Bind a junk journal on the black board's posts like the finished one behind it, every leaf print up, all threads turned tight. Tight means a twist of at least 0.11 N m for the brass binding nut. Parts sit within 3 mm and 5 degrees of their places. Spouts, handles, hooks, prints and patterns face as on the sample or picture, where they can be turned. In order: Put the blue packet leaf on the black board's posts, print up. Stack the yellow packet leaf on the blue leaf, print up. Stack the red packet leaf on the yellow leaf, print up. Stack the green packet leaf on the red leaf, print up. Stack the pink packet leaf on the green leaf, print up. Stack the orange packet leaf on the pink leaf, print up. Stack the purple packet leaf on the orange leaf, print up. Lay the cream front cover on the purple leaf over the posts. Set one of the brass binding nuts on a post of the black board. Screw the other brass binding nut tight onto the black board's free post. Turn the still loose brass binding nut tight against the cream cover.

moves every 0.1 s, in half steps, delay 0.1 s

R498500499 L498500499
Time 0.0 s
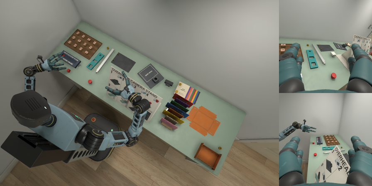C573 R460719337430511570570496571111t519434631i519566631m481566631r481434631e478775258 L353754392590510542542466416112t519566631i519434631m481434631r481566631e293781301

Lt500502499i500498499m500498499r500502499
Lt500510495i500490495m500490495r500510495
R500498497 L500498497t500520489i500480489m500480489r500520489
Lt500524484i500476484m500476484r500524484
Lt500518487i500480486m500480486r500520486
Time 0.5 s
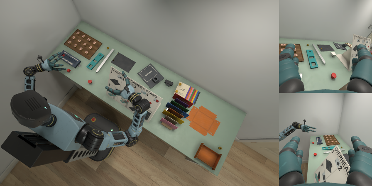C573 R460719337430511570570496571111t519434631i519566631m481566631r481434631e478775258 L353754392590510542542466416112t519585621i519417622m481417622r481583622e293781301

hold
hold
hold
Rt500501500i500499500m500499500r500501500 L503498503497500500500t500499501i500501501m500501501r500499501
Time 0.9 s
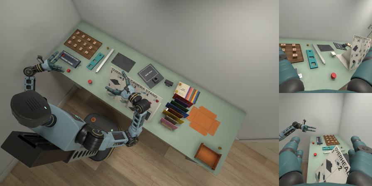C573 R460719337430511570570496571111t519434631i519566631m481566631r481434631e478775258 L353753392590510542542466416112t519594613i519405613m481405613r481595613e293781301

Rt500512500i500488500m500488500r500512500 L521494518486496501500t500487509i500514509m500514509r500486509
L546490535470492501500
Rt500511499i500489499m500489499r500511499 L581478550453484502500t500490505
Rt500511499i500490499m500490499r500510499 L611464555441480501500t500492504i500509505m500509505r500491505e458456649
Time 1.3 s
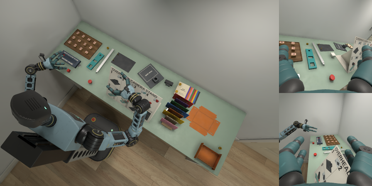C573 R460719337430511570570496571091t519446631i519554631m481554631r481446631e478775258 L360752397589517543545455423112t519582622i519418621m481418621r481582621e288779310

Rt500512500i500489500m500489500r500511500 L632446546436476500500t500495502i500509505m500509505r500491505e474444679
Rt500513500i500488500m500488500r500512500 L641434527436472500500t500496503i500503502m500503502r500497502e503434694
Rt500513500i500488500m500488500r500512500 L642428502439468500500t500493504i500512506m500512506r500488506e539430693
Rt500512500i500488500m500488500r500512500 L636424478442466500500t500482507i500529509m500529509r500471509e580436682
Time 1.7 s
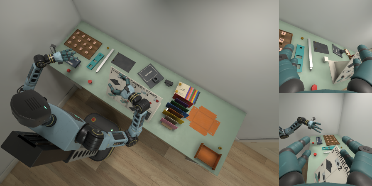C573 R460719337430511570570496571063t519462631i519541631m481541631r481459631e478775258 L383744403583534545554432451112t519575625i519425626m481425626r481575626e288769340

Rt500512500i500488500m500488500r500512500 L627424449442462500500t500501499i500499499m500499499r500501499e622444665
Rt500512500i500488500m500488500r500512500 L617428424442458500500t500506497e659448644
Rt500512500i500488500m500488500r500512500 L604434405440456498500i500485494m500485494e682448617
Rt500512500i500488500m500488500r500512500 L591442399440454498500e682430592
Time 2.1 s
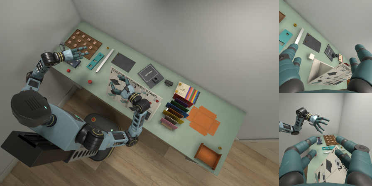C573 R460719337430511570570496571034t519477631i519528631m481528631r481472631e478775258 L403733393572550548561422490112t519575625i519427626m481427626r481573626e311761365

Rt500505500i500488500m500488500r500512500 L587442409442452500500r500503499e667400576
Rt500505500i500494500m500494500r500506500 L587442427445450500500t500501500e647374559
Ri500494500m500494500r500506500 L583442448453452499500e620370541
Rt500504499i500494498m500494498r500506498 L571448464463458500500e595382522
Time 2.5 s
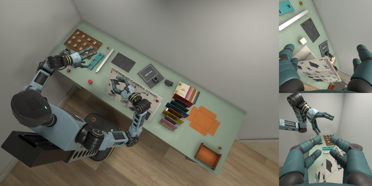C573 R460719337430511570570496571016t519485631i519517631m481517631r481483631e478775258 L417725380559566547558425532112t519576625i519425625m481425625r481576625e337743376

Rt500510496i500484494m500484494r500516494 L547464477476472500500e557420510
Rt500500501i500499500m500499500r500501500
Rt500497502
Rt500495502 L498496499
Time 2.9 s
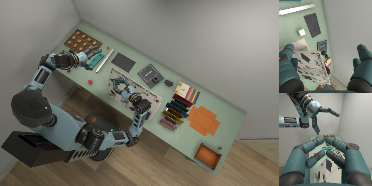C573 R461719337430510570570496571007t519488631i519511630m481511630r481489630e478775258 L423721377552571547554430546112t519576625i519425625m481425625r481576625e344733377

hold
hold
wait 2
R494498498 L496498499
hold
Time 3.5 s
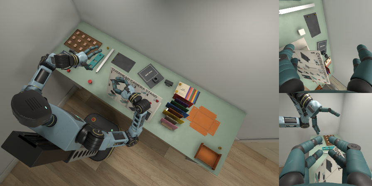C573 R460719337430511570570496571012t519486631i519514631m481514631r481486631e478775258 L423720377553571547554429546112t519576625i519425625m481425625r481576625e344733377

L496498499
hold
hold
B502498499
B506491496
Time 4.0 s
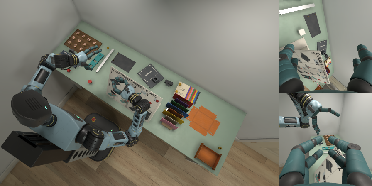C573 R460719337430511570570496571012t519486631i519514631m481514631r481486631e478775258 L423720377553571547554429546112t519576625i519425625m481425625r481576625e345733377

B513480491
L506500500500500500500 B520470486
B526462482
R508502497 B530455479
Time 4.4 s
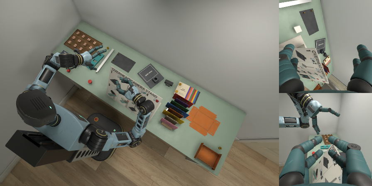C573 R473719335432511572573496569012t519486631i519514631m481514631r481486631e492775255 L438720377555571545555429545112t519576625i519424625m481425625r481576625e363733379

B533450477
B535448476
B535447476
B534448476
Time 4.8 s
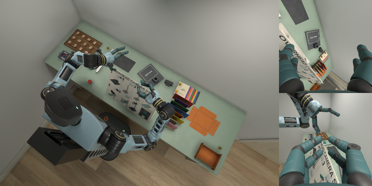C573 R505719329437511577577496563012t519486631i519514631m481514631r481486631e518775248 L472720374558571541558429541112t519576625i519424625m481425625r481576625e398733381

B532452478
B528458480
L493498499 B523465484
B518474488
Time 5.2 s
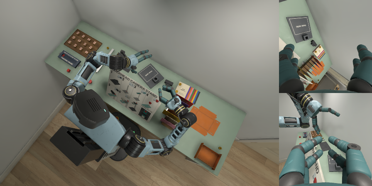C573 R534720322442510581581496558012t519486631i519514631m481514631r481486631e539775240 L504720368560571537561429537112t519576625i519424625m481425625r481576625e428733381

B511483492
hold
hold
hold
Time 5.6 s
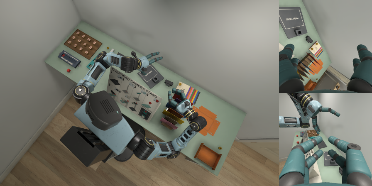C573 R542719319444510582582496557012t519486631i519514631m481514631r481486631e544775238 L513720366561571536561429535112t519576625i519424625m481425625r481576625e434733381

hold
hold
hold
hold
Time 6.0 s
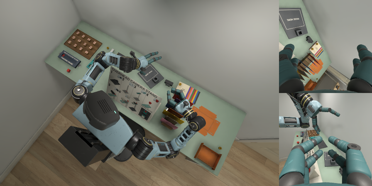C573 R541719320444511582582496557012t519486631i519514631m481514631r481486631e544775238 L512720366561571536561429536112t519576625i519425625m481425625r481576625e434733381

hold
hold
hold
hold
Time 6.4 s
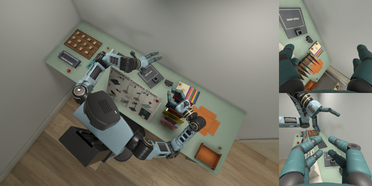C573 R541719320444511582582496557012t519486631i519514631m481514631r481486631e544775238 L512720366561571536561429535112t519576625i519424625m481425625r481576625e434733381

hold
R493500502497498500500
R488500508490496505500
R479504518480490511500
R467508529467486519500
R459516538452484525500
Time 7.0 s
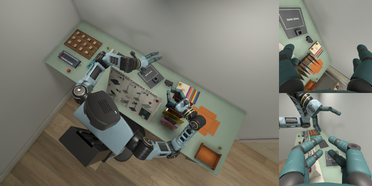C573 R539720321441514579580503560012t519486631i519514631m481514631r481486631e546772240 L512720366561571536561429535112t519576625i519424625m481425625r481576625e434733381

R453526544435486529500e549446516
R455540546420490531500e556432515
R463556542404498533500e557420510
R478572537389512533500e557410505
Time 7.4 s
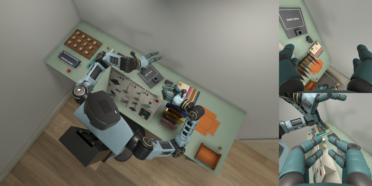C573 R532725329431530566572538558012t519486631i519514631m481514631r481486631e555762243 L512720366561571536561429535112t519576625i519424625m481425625r481576625e434733381

R500586527377528531500e554402499
R529598512370544530500e547398488
R561604494366562529500e540396479
R590604475367580527500e532398467
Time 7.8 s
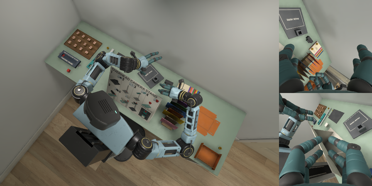C573 R532740333430555546565576507012t519486631i519514631m481514631r481486631e563746242 L512720366561571536561429535112t519576625i519424625m481425625r481576625e434733381

R613598455373594524500e523404459
R630588436381604524500e514414451
R638578418390610523500e505426446
R637568407402612524500e501436448
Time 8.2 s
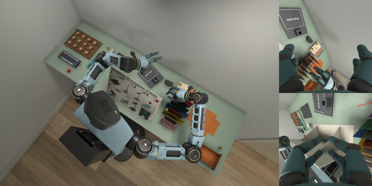C573 R551756325440573532534559427012t519486631i519514631m481514631r481486631e566731234 L512720366561571536561429535112t519576625i519424625m481425625r481576625e434733381

R626556401415606521500e497448449
R610546402426598521500e492464451
R591536407440586520500e491474458
R570530420453572517500e492482467 Le499498502
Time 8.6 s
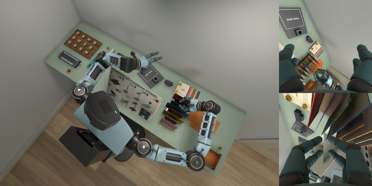C573 R572766309447580529475518405012t519486631i519514631m481514631r481486631e565724225 L512720366561571536561429535112t519576625i519424625m481425625r481576625e434733381

R551522438465554512500e493486475
R531514458478534507500
R514506478487518502500
hold
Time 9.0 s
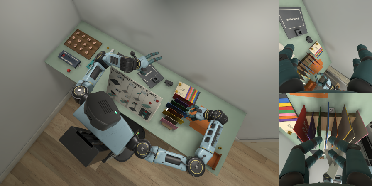C573 R581770299450581529447497415012t519486631i519514631m481514631r481486631e563723221 L512720366561571536561429535112t519576625i519424625m481425625r481576625e434733381

R498498499497502500500
R497498500
hold
hold
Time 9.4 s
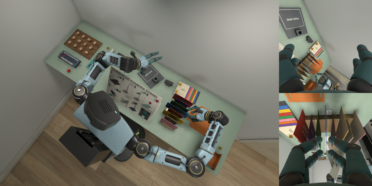C573 R581770299450582528445495416012t519486631i519514631m481514631r481486631e563723221 L512720366561571536561429535112t519576625i519424625m481425625r481576625e434733381

hold
L502502494504500498500e499496502
L512510486508502497500e488480508
L520526480512504495500e475464513
L524546479514506496500e460444518
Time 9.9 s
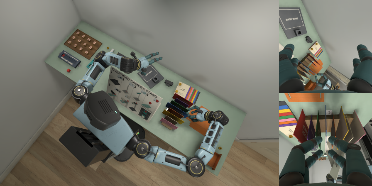C573 R581770299450582528445495416012t519486631i519514631m481514631r481486631e563723221 L514721365562569538560428533112t519576625i519425625m481425625r481576625e433730382

Re500498503 L519570485513506498500e442432521
L508592497506504500500e429424520
L489606512496502502500e420428515
L475608523487498502500e420436510
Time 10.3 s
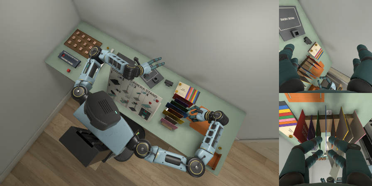C573 R581770299450582528445495416012t519486631i519514631m481514631r481486631e563722221 L518733363564565541560425527112t519576625i519424625m481425625r481576625e423718385

L465598528483494504500e429448505
L465578525483494504500e443460501
L473550519486494504500e463476500
hold
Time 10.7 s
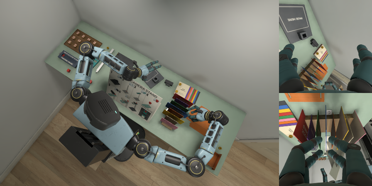C573 R581770299450582528445495416012t519486631i519514631m481514631r481486631e563722221 L513748367562569538560428534112t519576625i519424625m481425625r481576625e413711386

hold
hold
hold
R489524501
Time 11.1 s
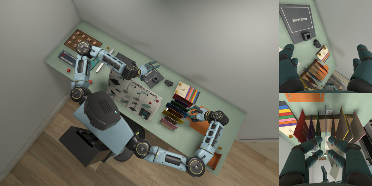C573 R581770299450582528445495416012t519486631i519514631m481514631r481486631e563723221 L512750368560571536561430536112t519576625i519424625m481425625r481576625e412711386

R480548504
R478562504
R482560503
R487550502501500498500
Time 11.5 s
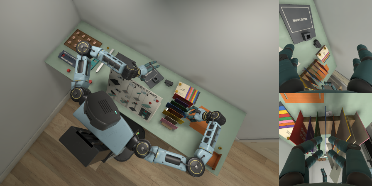C573 R579777299450582528445495416012t519486631i519514631m481514631r481486631e563724221 L512750368560571536561430536112t519576625i519424625m481425625r481576625e412711386

R492538501
R493522499
R496510499
hold
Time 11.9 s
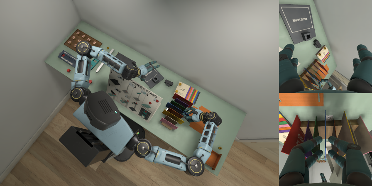C573 R578784300450582528445496416012t519486631i519514631m481514631r481486631e563725221 L512750368560571536561430536112t519576625i519424625m481425625r481576625e412711386

hold
R497504500t500506500i500495500m500495500r500504500
R497508500 L497498500
Rt500506500i500495500r500504500
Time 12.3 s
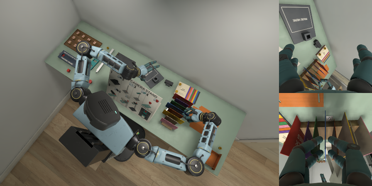C573 R578784299450582529445496416005t519490631i519511631m481511631r481489631e563726221 L512750368560571536561430536112t519576625i519424625m481425625r481576625e412711386

R497504500t500506499i500495500m500495500r500504500
Rt500505500i500495500m500495500r500504501 L496500499
R497496500t500501500i500499500m500495500
R497478500t500502499i500498499m500498499r500501500
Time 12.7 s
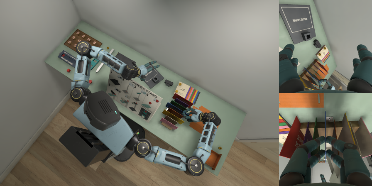C573 R578785300450582529445496416000t519493632i519508632m481508632r481493632e563726221 L512750368560571536561430536112t519576625i519424625m481425625r481576625e412711386

R497456500t500506497i500492497m500493497r500506497 L498500499
R492422506t500509496i500487494m500488494r500511494 L500502500
R485394514t500510495i500485492m500485492r500514492 L502504501
R466376526r500513493 L502506504500502497500
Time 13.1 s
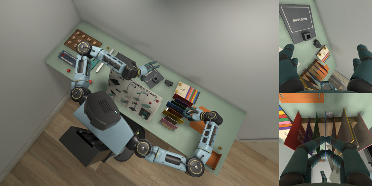C573 R577775300451582529445496416000t519494631i519507631m481507631r481494631e563724220 L512751368560571536561430536112t519576625i519424625m481425625r481576625e412711386

R447370539499500502500 L503506505
R433374553496502505500i500486493 L503508505
R426388563491506511500e512466550 L505508504
R431424573484514518500 L505510504501500498500
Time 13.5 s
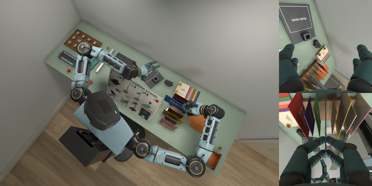C573 R568754308449582528444493417000t519494631i519507631m481507631r481494630e564720224 L513752369561570536561429536112t519576625i519424625m481425625r481576625e412712386

R442462579478520526500 L506510505
R447490582474522530500 L506510505
R450502581472524532500 L506512505500500497500
R450506581471526530500 L506512505
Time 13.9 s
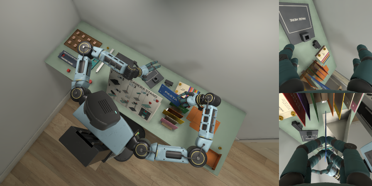C573 R559750322440577523438473426000t519494631i519507631m481507631r481494630e566717237 L515754370562570536560428536112t519576625i519424625m481425625r481576625e413713386

R450508581471526530500 L506510505500502497500
R450508581471526530500 L507508504
R450508581471526530500 L506508502
R452508580471526530500 L505508504
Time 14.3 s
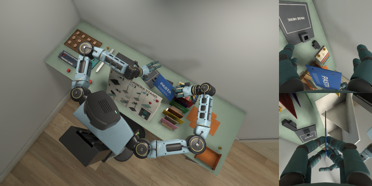C573 R551751335430569520435450442000t519494631i519507631m481507631r481494630e566718251 L516756371563569535560428535112t519576625i519424625m481425625r481576625e414714386

R453506578471524530500 L505508504501500498500
R457506571474522527500 L505508504
R463504561479520524500 L503508503
R474502539487514515500
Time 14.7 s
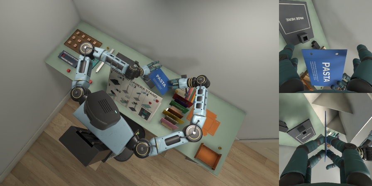C573 R544752348422560519438432460000t519494631i519507631m481507631r481494630e564720264 L517757372563569536559427535112t519576625i519424625m481425625r481576625e414715386

hold
R493500505
L500498497
hold
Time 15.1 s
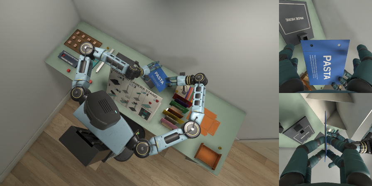C573 R543752350421558520439429464000t519494631i519507631m481507631r481494630e563721266 L517757371563569536559427535112t519576625i519424625m481425625r481576625e414715386

hold
L515516508497502497500
L527530515494502498500
L525530514
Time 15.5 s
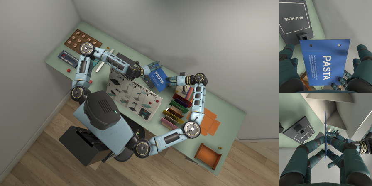C573 R543752350421558520439429464000t519494631i519507631m481507631r481494630e563721266 L520759372564569535559427536112t519576625i519424625m481425625r481576625e415716386

L513518509
R498498499
hold
L498500499
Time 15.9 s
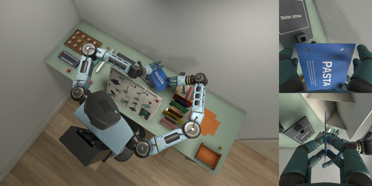C573 R543752350421558520439429464000t519494631i519507631m481507631r481494630e563721266 L521762374564569533559428536112t519576625i519424625m481425625r481576625e416718386

hold
Lt500488506i500511506m500511506r500489506
hold
Lt500489505i500511505m500511505r500489505
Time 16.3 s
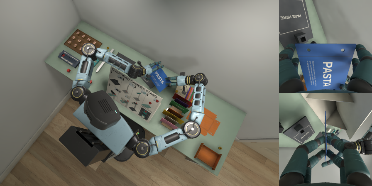C573 R543752350421558520439429464000t519495631i519507631m481507631r481494630e563721266 L522762374564569533559428536112t519569629i519430629m481430629r481569629e416718386

Lt500502500i500499500m500499500r500501500
Lt500499500i500504501m500504501r500497501
Lt500496502i500507503m500507503r500493503
L498498499t500495502
hold
Rr500514492 Li500506502r500494502
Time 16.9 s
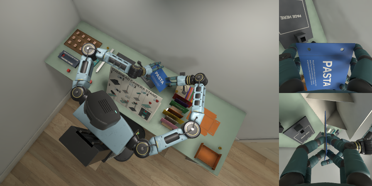C573 R543752350421558520439429464000t519495631i519507631m481507631r481494630e563721266 L522762374564569533559428536112t519569630i519432629m481431630r481569629e416718386

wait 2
Rt500504498i500493497m500493497r500507497
Rt500500501i500501500m500501500r500500501
Rt500498500i500502500m500502500r500498500
Rt500496500i500504500m500504500r500496500
Rt500492500i500506500m500506500r500493500
Rt500493500i500505500
Rt500496500i500502500r500497500
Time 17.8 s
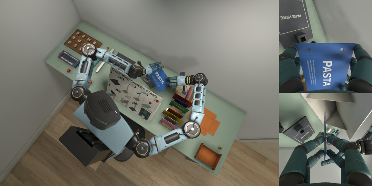C573 R543752350421558520439429464009t519488631i519513631m481512631r481488631e563721266 L522762374564569533559428536112t519568630i519432629m481431630r481568629e416718386

Rr500499500
R512488495
R537470488
R556466466504496495500 L485504511500498500500
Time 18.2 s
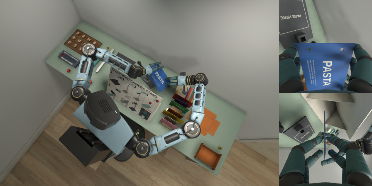C573 R545751350421558520439429464012t519486631i519514631m481514631r481486631e563720266 L522762374564569533559428536112t519568630i519432629m481431630r481568629e416718386

R563478433512488486500e513482458 L462514531497496503500e462500501
R560500404521482479500e522486421 L433526553492492509500e434502503
R549516386526478473500 L405536569484488518500e416502501
R541526380528476471500 L386544579478482526500e409506498
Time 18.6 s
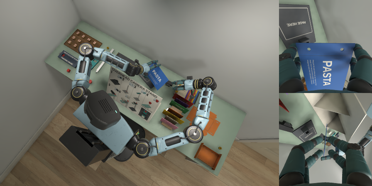C573 R555749337425563520436439453012t519486631i519514631m481514631r481486631e566718255 L513766381560573533561432541112t519568630i519432629m481431630r481568629e407718387

R537530378529474470500 L377546584474478530500e413508493
R536532377529474470500 L374548584472478532500e420504488
R536534377528474468500 L374550584471478533500
R537534376528474468500 L374550584471476533500
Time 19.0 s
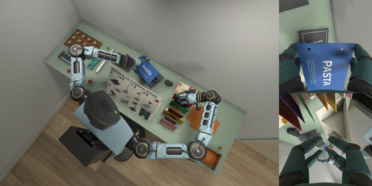C573 R562755317434572522435460435012t519486631i519514631m481514631r481486631e566719235 L493774395543586527565450557112t519568630i519432629m481431630r481568629e393719385

R537534376528474468500 L373550585473476534500
R536534377529474470500 L373550585473476534500
R536534377529474470500 L373550585473478534500
R530544393525478471500 L373550585471478533500
